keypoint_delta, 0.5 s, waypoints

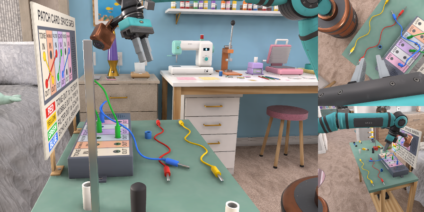R -41 60 873, 31 93 -21, -55 -1 -83, 27. Camera 300, 0 24 97, 100 -1 0

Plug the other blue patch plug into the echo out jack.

R570493379417514567502514557
